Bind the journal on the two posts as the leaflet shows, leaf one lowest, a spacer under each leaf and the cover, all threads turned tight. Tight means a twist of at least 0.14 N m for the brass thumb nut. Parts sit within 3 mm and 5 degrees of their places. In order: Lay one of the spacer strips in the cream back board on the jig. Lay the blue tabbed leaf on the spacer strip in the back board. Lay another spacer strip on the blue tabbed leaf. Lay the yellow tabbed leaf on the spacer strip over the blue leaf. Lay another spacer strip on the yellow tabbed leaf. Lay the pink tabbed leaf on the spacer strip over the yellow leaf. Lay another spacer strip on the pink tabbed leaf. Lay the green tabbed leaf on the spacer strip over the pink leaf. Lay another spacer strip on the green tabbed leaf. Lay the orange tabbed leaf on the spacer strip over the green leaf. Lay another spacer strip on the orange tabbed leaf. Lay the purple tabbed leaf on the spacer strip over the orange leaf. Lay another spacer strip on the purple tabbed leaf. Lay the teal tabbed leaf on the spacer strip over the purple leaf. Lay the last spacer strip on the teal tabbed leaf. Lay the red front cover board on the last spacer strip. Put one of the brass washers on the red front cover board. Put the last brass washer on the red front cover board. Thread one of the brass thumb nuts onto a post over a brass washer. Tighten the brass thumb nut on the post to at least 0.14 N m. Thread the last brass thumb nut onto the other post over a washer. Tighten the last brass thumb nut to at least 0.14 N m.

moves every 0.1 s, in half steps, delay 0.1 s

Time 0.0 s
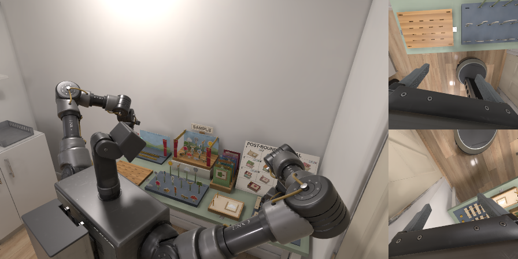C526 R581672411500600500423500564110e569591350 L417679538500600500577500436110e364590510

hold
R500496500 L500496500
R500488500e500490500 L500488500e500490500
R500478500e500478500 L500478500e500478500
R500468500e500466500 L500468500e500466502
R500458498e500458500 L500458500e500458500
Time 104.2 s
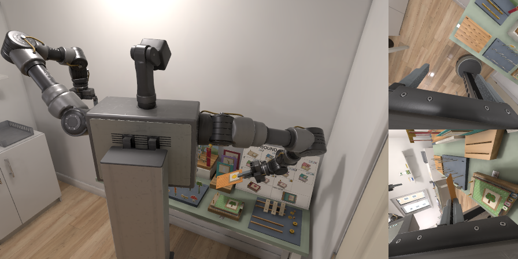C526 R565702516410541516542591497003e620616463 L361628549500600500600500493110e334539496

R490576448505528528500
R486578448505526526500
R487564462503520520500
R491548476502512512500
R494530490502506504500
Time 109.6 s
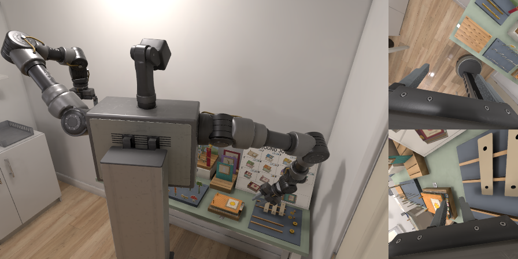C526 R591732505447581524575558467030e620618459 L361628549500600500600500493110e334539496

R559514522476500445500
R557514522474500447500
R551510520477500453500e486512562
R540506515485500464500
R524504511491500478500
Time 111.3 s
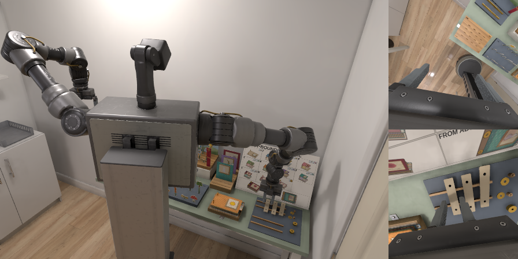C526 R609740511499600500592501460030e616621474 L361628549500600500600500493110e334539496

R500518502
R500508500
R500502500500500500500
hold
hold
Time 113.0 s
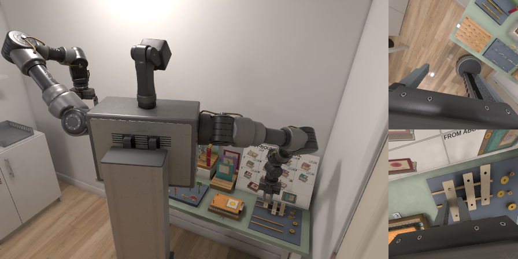C526 R606735511500600500592500460021e617618473 L361628550500600500600500493110e334539496

R374486504e485512544
R364502504
R364504506
R366504504
R366502502
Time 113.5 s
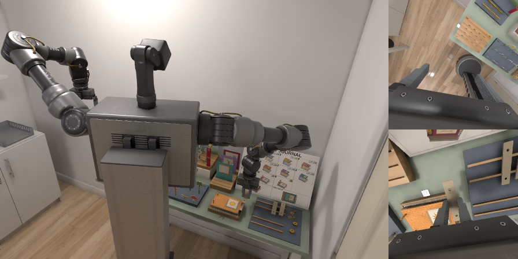C526 R574730512500600500592500460021e613622483 L361628550500600500600500493110e334539496

R372502500e437544584
R386502502e433536582
R414500503
R448500500
R474502499
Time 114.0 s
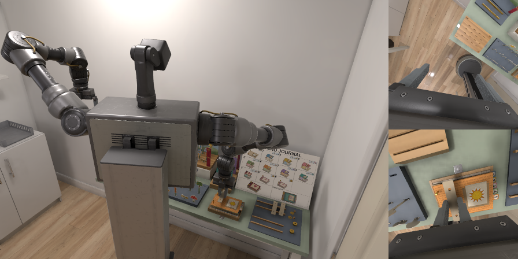C526 R544731512500600500592500460021e598632503 L361628550500600500600500493110e334539496

R488500500
hold
R500500500
hold
hold
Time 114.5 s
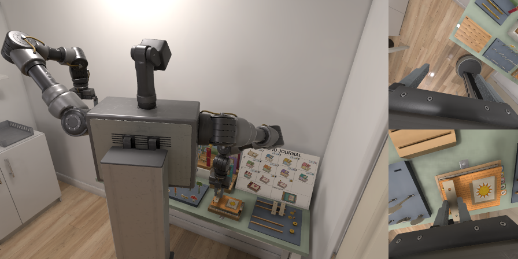C526 R540731512500600500592500460021e595633505 L361628549500600500600500493110e334539496

hold
hold
R494500502
R486502506
R484502509
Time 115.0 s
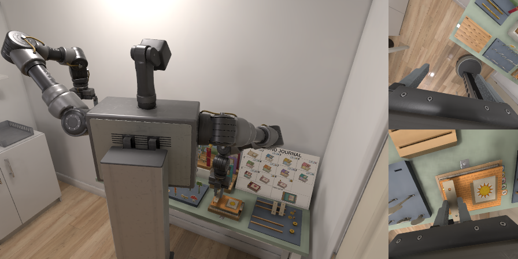C526 R540731513500600500592500460021e595633505 L361628549500600500600500493110e334539496

R484502507
R490502506
R494502502
R498504500
R500506500
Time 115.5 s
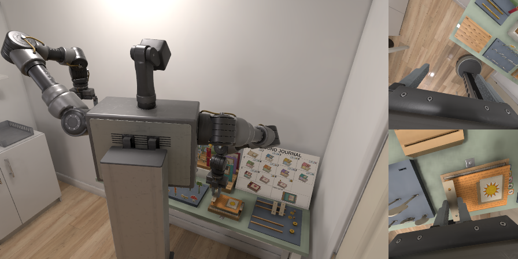C526 R537732514500600500592500460021e592634508 L361628550500600500600500493110e334539496

R500508500
R500510500
R500516500
R500520500
R500518500
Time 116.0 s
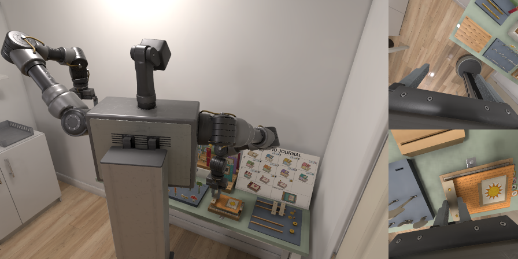C526 R537735514500600500592500460021e591636507 L361628550500600500600500493110e334539496

R500516500
hold
hold
hold
R502502500502500500510
R502502500502500500508
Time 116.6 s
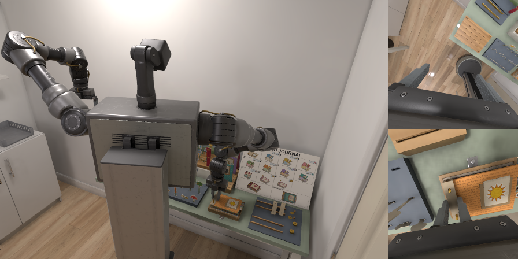C526 R537737514500600499592500460021e591638507 L361628550500600500600500493110e334539496

hold
hold
R500496500
R500480500500494500500
R500458504500486500500
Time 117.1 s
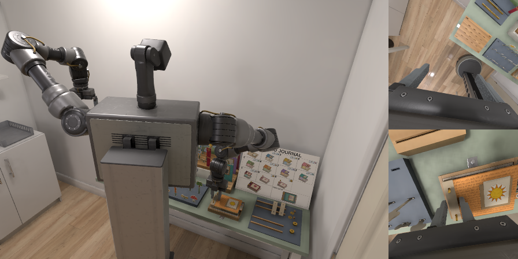C526 R537737514500600500592500460029e591638506 L361628550500600500600500493110e334539496

R507434518500472500500
R515420536500458500500
R524424559500448500500
R532434575500444498500e509434520
R535440583500442498500e505436520
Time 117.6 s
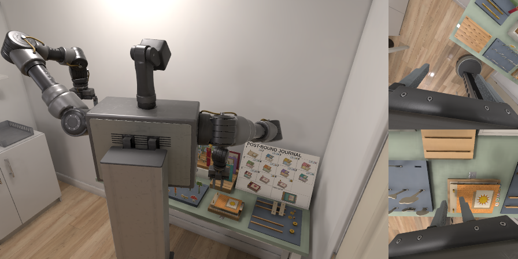C526 R539723519500600500599501483029e594626510 L361628550500600500600500493110e334539496

R533442583498442500500e503442516
R533444583498442500500e502448514
R535448585500442500486e495452516
R535460587500442500500
R535470591500442500500
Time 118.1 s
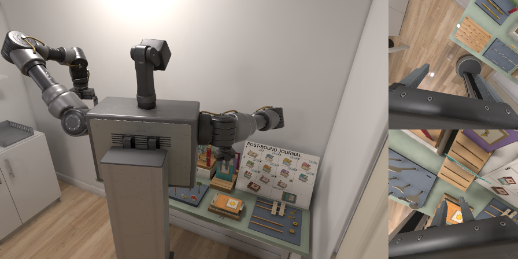C526 R549706543500600500592500539029e595611514 L361628550500600500600500493110e334539496

R537486595500442500500
R539496597502442500500
R539502597502442500500
R537504593502446498500
R530504573502458498500
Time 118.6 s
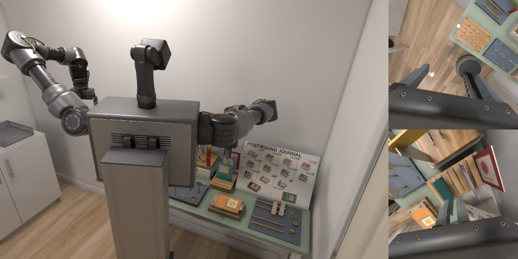C526 R558702568500600499560501580015e587606522 L361628550500600500600500493110e334539496

R518502549502470500500
R509500524502484500500
hold
hold
R502500498
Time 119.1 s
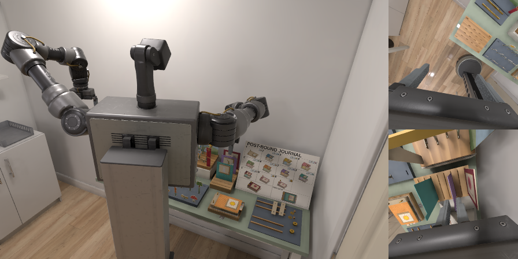C526 R562703579500600500540500592015e580606527 L361628550500600500600500493110e334539496

hold
hold
hold
R500514498
R500528498
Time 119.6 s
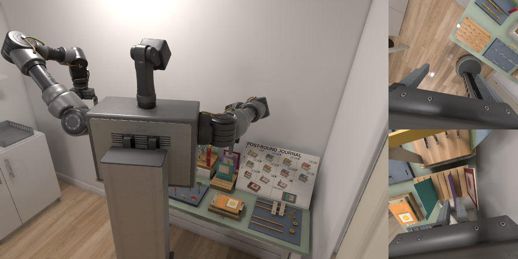C526 R563703579500600500540500592015e580606527 L361628550500600500600500493110e334539496

R498542498
R498548500
R498542500
R498530500
R500516500
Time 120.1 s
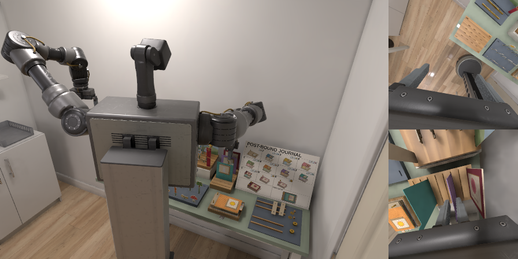C526 R562713579500600500540500592015e577612528 L361628550500600500600500493110e334539496

hold
R500500498500500500500
hold
hold
R500500502500500500485
hold
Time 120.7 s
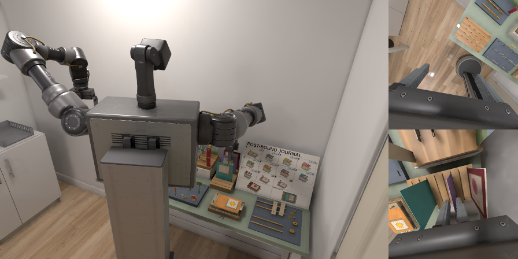C526 R562715579500600500540500592015e576614528 L361628550500600500600500493110e334539496

hold
hold
R500488498
R500466498
R500432498
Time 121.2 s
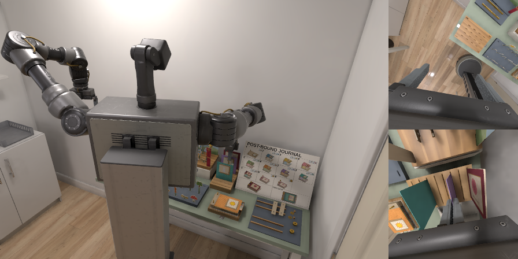C526 R562714579500600500540500592003e577613528 L361628550500600500600500493110e334539496

R500396498
R498372498
R498360498e514402490
R498362496496502502500e508392490
R498372488494508504500e502398488
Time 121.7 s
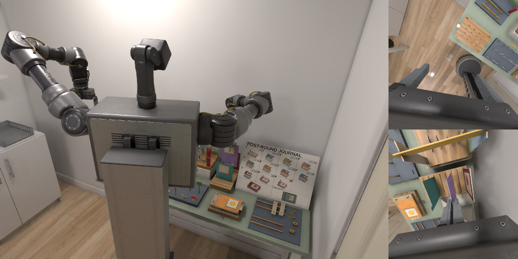C526 R562688579500600501540499592003e583596526 L361628550500600500600500493110e334539496

R499406472488520512500e509424482
R500456452479534521500e521464477
R500496434475544529500e539504469
R502510426473548533500
R502514424473548533500
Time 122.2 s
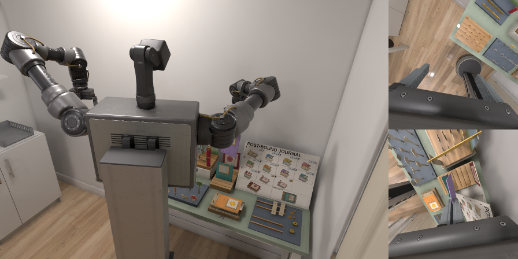C526 R561669570486598490558517580003e588581520 L361628550500600500600500493110e334539496

R501516420471548533500
R501518416473546533500
R501524412475546535500
R503536410477546537500
R509548410481548539500
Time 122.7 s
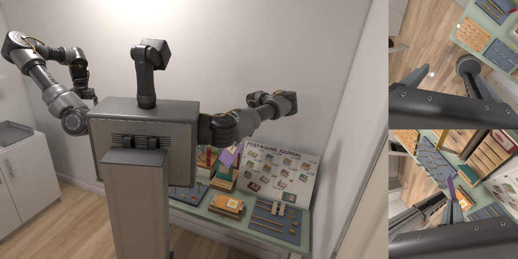C526 R562672551455587481574548547003e605592503 L361628550500600500600500493110e334539496

R511562412487546542500
R513574412493546544500
R511580416499544544500
R507586420501544544500
R504586426503540542500
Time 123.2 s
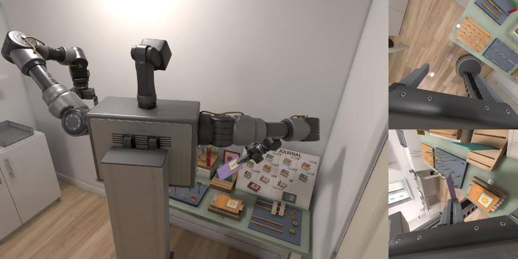C526 R564690527420560498559580508003e619609473 L361628550500600500600500493110e334539496

R502580432503536536500
R500574438503534532500
R496574442503532530500
R492580442505530530500
R488578448505526526500
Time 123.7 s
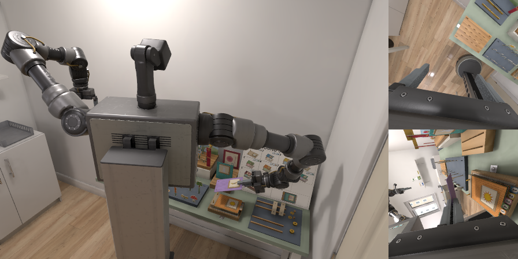C526 R564710510409531526531595494003e618624459 L361628550500600500600500493110e334539496

R489564460503520518500
R495546478502512508500
R498528490
R498514498500502502500
hold
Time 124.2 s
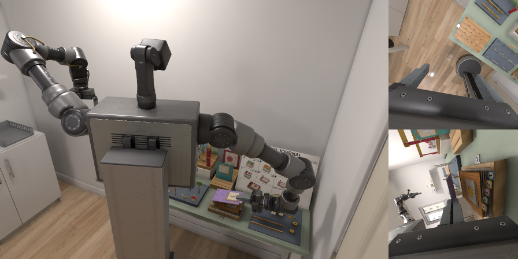C526 R563724502410518539517598493003e610644451 L361628549500600500600500493110e334539496

hold
hold
R500500498
hold
hold
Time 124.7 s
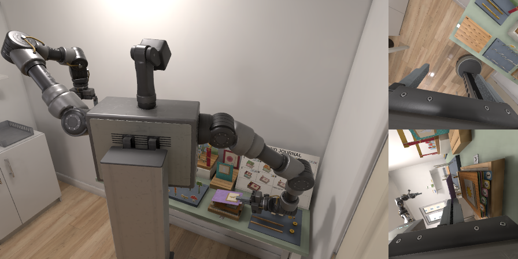C526 R562725501410517540516598493003e610645450 L361628550500600500600500493110e334539496

hold
R500504498
R500506496502502502500
R500508496
R498506498
R498506500
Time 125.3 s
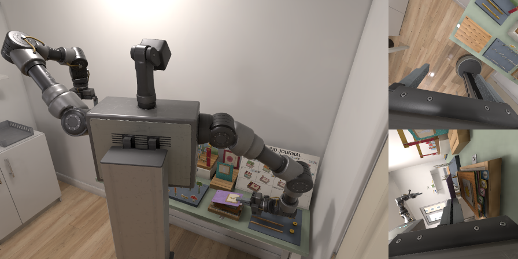C526 R562726501410516540515599494003e609647449 L361628550500600500600500493110e334539496

R500508500
R500508500
R500508500498500498500
R500506500
hold
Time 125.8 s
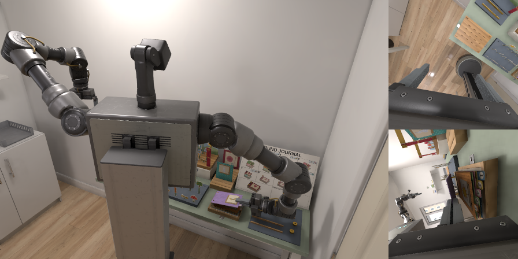C526 R562728501410517540515599493003e607649450 L361628550500600500600500493110e334539496

hold
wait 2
R500502500500500496500
R500504500498500494500
R500506500496500494500
hold
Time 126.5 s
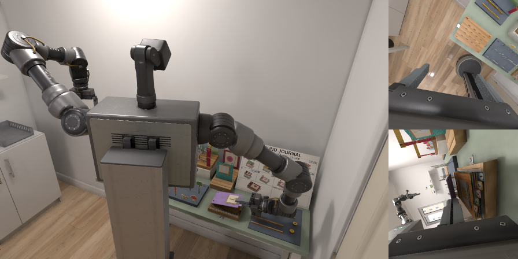C526 R562728501410519540517598493003e608648450 L361628550500600500600500493110e334539496

hold
R500500500
hold
hold
R500500500500500500530
hold
